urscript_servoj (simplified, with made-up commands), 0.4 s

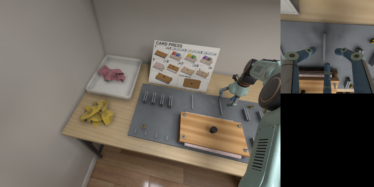R joints 17 56 59 2 60 100, 614 -189 83, -2 0 -100, -45 -89 1, 54, tips 0 -42 147, 27 16 147, -27 16 147. Torso joints 293. Base. Camera 45 227 738, 60 14 -79, 23 -97 0
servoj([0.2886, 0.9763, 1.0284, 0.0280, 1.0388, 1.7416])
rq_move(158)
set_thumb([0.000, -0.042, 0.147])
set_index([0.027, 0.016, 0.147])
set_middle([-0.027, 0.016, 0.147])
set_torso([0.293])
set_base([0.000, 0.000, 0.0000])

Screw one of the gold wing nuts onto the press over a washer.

servoj([0.2714, 1.0967, 0.8000, 0.0343, 1.1326, 1.7031])
rq_move(189)
set_thumb([0.000, -0.032, 0.146])
set_index([0.020, 0.012, 0.146])
set_middle([-0.020, 0.011, 0.146])
